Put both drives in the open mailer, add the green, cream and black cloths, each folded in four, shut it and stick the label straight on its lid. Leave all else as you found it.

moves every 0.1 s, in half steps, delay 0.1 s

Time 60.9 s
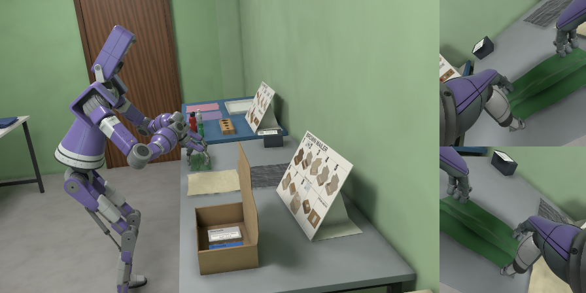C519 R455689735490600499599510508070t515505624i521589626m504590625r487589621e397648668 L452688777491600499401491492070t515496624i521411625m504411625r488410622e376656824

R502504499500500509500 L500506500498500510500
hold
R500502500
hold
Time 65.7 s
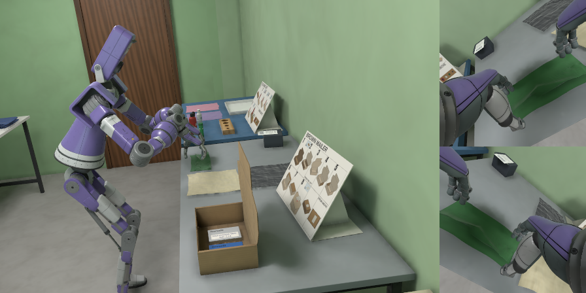C519 R452678734486599499599514508065t515507624i521587626m504587625r487586622e400645668 L448678777486599499401486492064t515493624i521414625m504414625r488413622e379654824

R521500504500500496500t500512500i500489500m500488500r500488500 L521500502t500489500i500512500m500512500r500512500
R528502503500500496500t500510500i500488500m500488500r500488500 L527502501500500496500t500490500i500512500m500512500r500512500
R532502503502500495500t500509500i500489500m500493500r500495500 L532502503501500493500t500490500i500505500m500510500r500507500
R534502502501500493500t500504500i500494500m500495500r500495500 L532504503501500493500t500492500i500505500m500505500r500505500
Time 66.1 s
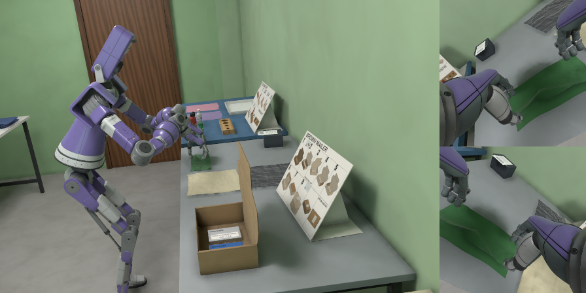C519 R457679735489599499599511508037t515521624i521572626m504572625r487572622e401645670 L454679777490599499401490492036t515480625i521429625m504429625r488427622e381653823

R532504503500500491500t500503500i500496500m500496500r500497500 L532506503501500493500t500497500i500503500m500503500r500504500
R529508502501500493500t500500499m500499500 L529506502501500493500i500501500
R528508503501500493500t500507499i500495499m500498499 L528508503501500493500t500496499i500503500m500503500
R527508501501500493500t500501500i500499500m500499500 L525510502500500491500t500498500i500501500m500501500
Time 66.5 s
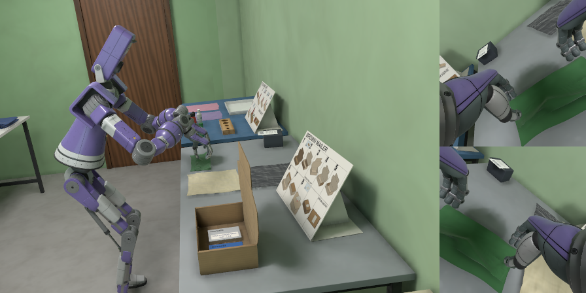C519 R464680736494600500599506508030t515524624i521568626m504570625r487569622e402645671 L460680778494600500401494492030t515476624i521431625m504432625r488431622e383653822

R522508501500500491500t500505499i500497499m500498499 L522510501500500491500t500496500i500502500
R521510502501500493500t500499500i500502500m500499500e502498499 L521512502499500494500t500501500i499500500m500499500
R516512502501500493500 L519512503499500494500t500501500i500499500
R515514500t500498501 L516514502499500494500i500499500
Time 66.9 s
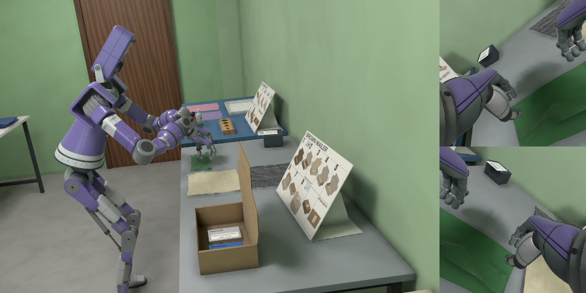C519 R468682736499600500600501509026t515527624i521567625m504568625r487569622e402645671 L465682778499600500400499492027t515474624i521432625m504432625r488431622e383653821

R513520501500500496500 L513518501e501498502
R513524501 L513524501
R510528502 L512528503
R505532502 L507532501
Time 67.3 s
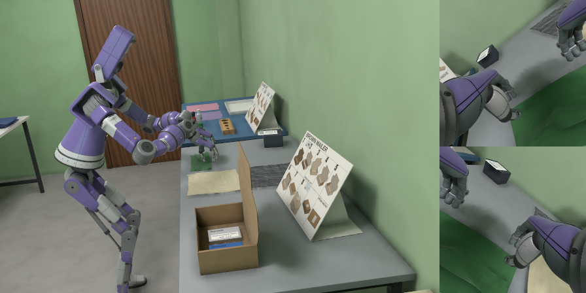C519 R471686736501600500600499509028t515525624i521568625m504568625r487569622e402646672 L468686778501600500400501492028t515475624i521431625m504432625r488431622e383653821

R500528500 L502528499
R500522500 L499522498
R500518500 L500516500
R500514500 L500512500
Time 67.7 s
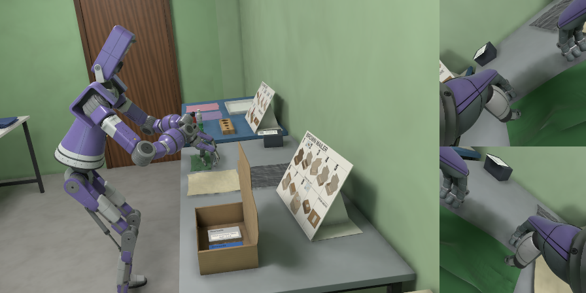C519 R471691736501600500600499509028t515525624i521568625m504568625r487569622e401647673 L468691778501600500400501492028t515475624i521431625m504432625r488431622e382654820

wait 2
L500504500
R500504500
Rt500503500i500498500m500498500r500497500 Lt500498500i500503500m500503500r500503500
Rt500505500i500496500m500496500r500495500 Lt500496500i500505500m500505500r500505500
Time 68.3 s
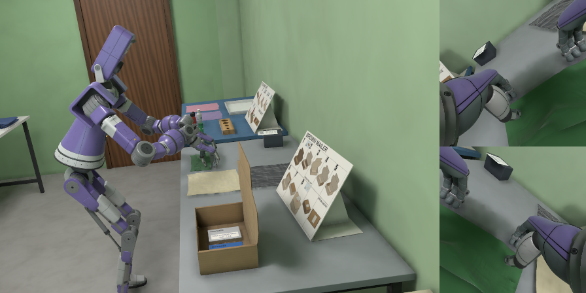C519 R471692736501600500600499509027t515526624i521568625m504568625r487568622e400648674 L468692778501600500400501492027t515474624i521432625m504432625r488432622e382654820

Lr500505500
Rt500505500i500496500m500496500r500495500 Lt500496500i500505500m500505500r500506500
Rt500505500i500496500m500496500r500495500 Lt500496500i500505500m500505500r500505500
Rt500505500i500496500m500496500r500495500 Lt500496500i500505500m500505500r500506500
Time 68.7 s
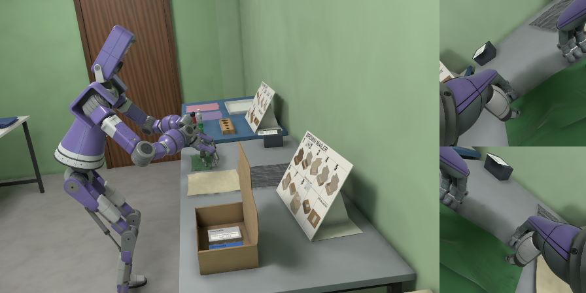C519 R471692736501600500600499509019t515530625i521563625m504563625r487563622e400648674 L468692778501600500400501492019t515472624i521437625m504438625r488438622e382654820

Rt500505500i500496500m500496500r500495500 Lt501495500i500505500m500505500r500506500
Rt500505500i500496500m500496500r500495500 Lt501495500i500505500m500505500r500506500
Rt500506499i500496500m500496500r500495500 Lt501495500i500505500m500505500r500506500
Rt500506499i500495500m500496500r500495500 Lt500495500i500506500m500505500r500506500
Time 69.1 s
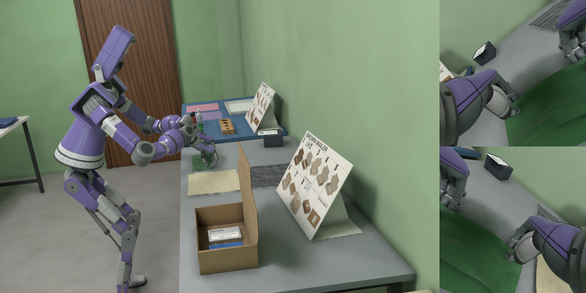C519 R471692736501600500600499509010t515534625i521559625m504559625r487557622e400648674 L468692778501600500400501492009t515468625i521443626m504444625r488445622e382654820

Rt500506500i500495500m500495500r500495500 Lt500494500i500506500m500505500r500506500
Ri500495500m500495500r500495500 Lt500494500i500506499m500505500r500506500
Rt500506500i500494500m500495500r500494500 Lt500493499i500507498m500506499
Rt500509499i500494499m500495500 Lt501491497m500503498
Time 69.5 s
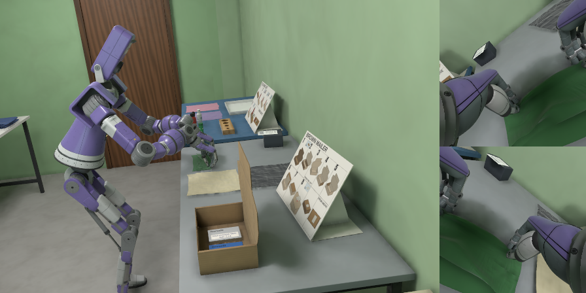C519 R471692736501600500600499509002t514538625i521554626m504554626r487551622e400648674 L468692778501600500400501492001t514465625i521449626m504448626r487452622e382654820

Ri500493498m500494500 Lt502479493i499511496m501506497
Rt501505499m500494499 Lt504469487i498517493m501509495
Rt502514494i499492497m501495497 Lt504466484i497519491m501510495
Rt503526489i498487495m501492496 Lm501510495
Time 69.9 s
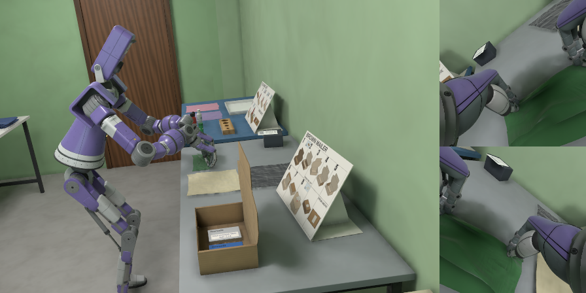C519 R472692736502600500600498509000t514540626i521549625m503551627r487547622e400648674 L468692778501600499400501492000t514463625i521451625m504450625r488453622e382654820

Rt504534483i498482492m502490494 Lt505467484i498519491
hold
Lm501510495
hold
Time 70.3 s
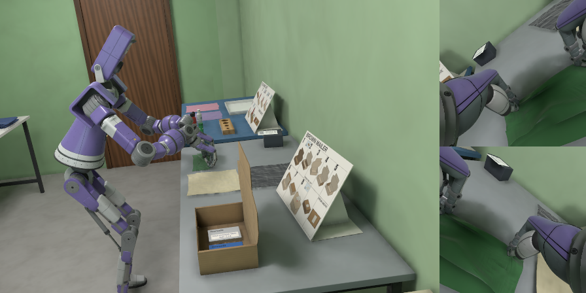C519 R471692737502600500600498509000t515542625i520548625m506552626r487547622e400648674 L468692778501600499400501492000t514462625i521451625m504450625r488453622e382654820

Rm499489494
hold
R498500496 L499498503
R498492496 L499492503
R498482496 L499482503
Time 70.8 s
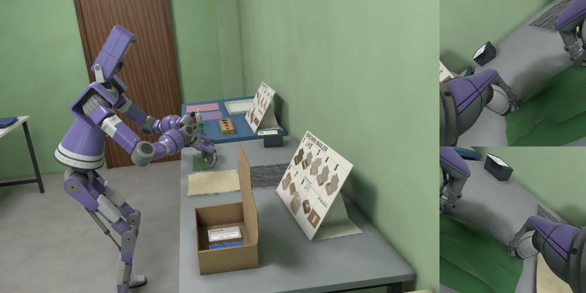C519 R471692736501600500600499509000t514542625i520548625m504552626r487547622e400648674 L468692778501600499400501492000t514462625i521451625m504451626r488453622e382654820

R499474498 L499474503
R497466499 L498466501
R498462501 L498462501502500499500
R500460500499502498500 L498460501501500497500
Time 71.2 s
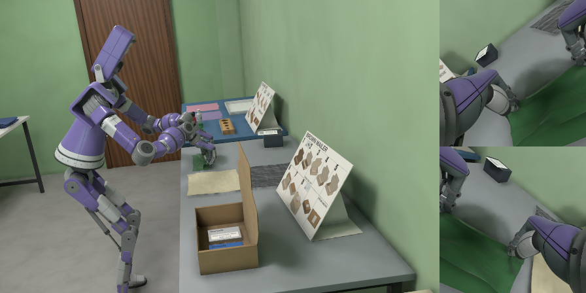C519 R471687736501600500600499509000t514542625i520548625m504552626r487547622e401647673 L468687778501600500400501492000t514462624i521451625m504451625r488453622e383653821

R500460500500500496500e509486491 L498460501500500496500
R499460498501500493500 L498460501501500493500
R499460498500500491500 L500460500502500490500
R502460499500500491500 L500462500502500490500
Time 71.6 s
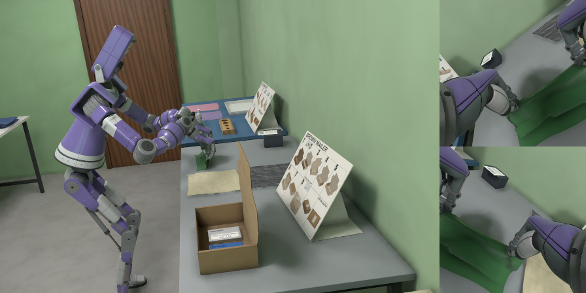C519 R471679736504600501600496509000t514542625i520548625m504552626r487547622e403644671 L467679778504600500400504492000t514461624i521451625m504451625r488453622e384652822

R502462499500500491500 L501462502500500491500
R502462499500500491500 L503462501500500491500
R502460499500500489500 L503460501500500491500e507490510
R504462498500500491500 L503462501500500491500
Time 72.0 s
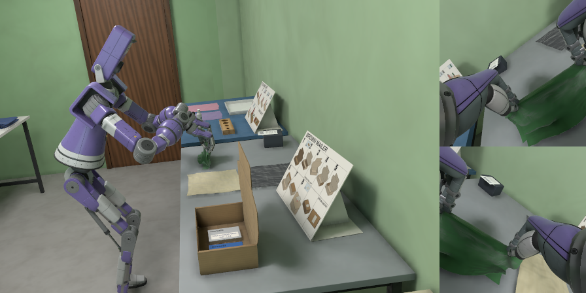C519 R471670736511599501599489508000t514542625i520548625m504552626r487547622e403643670 L468670779511599501401511492000t514461624i521451625m504451625r488453622e384651823

R504462500500500491500 L503462501500500491500
R504466500500500491500 L503464501500500491500
R504470498500500491500 L503470503501500493500
R504476498 L503478503502500495500
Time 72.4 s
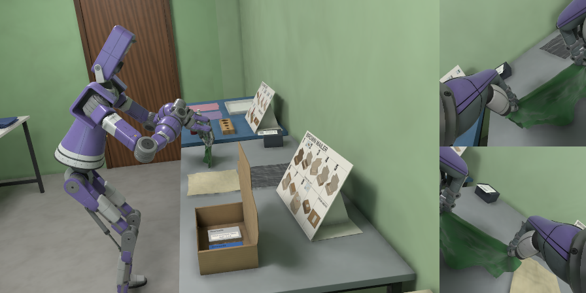C519 R472663736518598501598482508000t514542625i520548625m504552626r487547622e404641670 L469663779518598501402518492000t514461624i521451625m504451625r488453622e386649824

R502484499501500497500 L503484501
R502492499 L501490502501500497500
hold
hold
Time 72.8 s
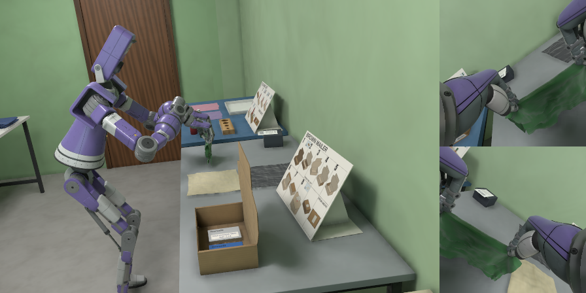C519 R473659736520598502598480508000t513542625i520548625m504552626r487547622e405641669 L469659779521598502402521492000t514462624i521451625m504451625r488453622e386649824

hold
hold
hold
hold
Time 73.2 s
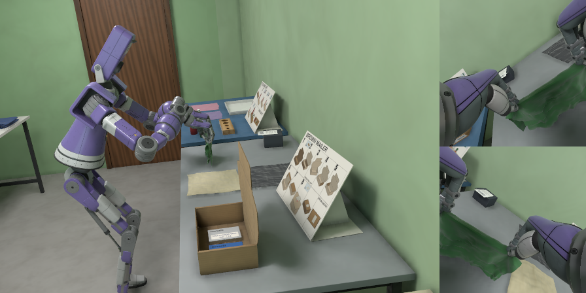C519 R473659736520598502598480508000t513542625i520548625m504552626r487547622e405640669 L469659779521598502403521492000t514462624i521451625m504451625r488453622e386649824

hold
hold
hold
hold
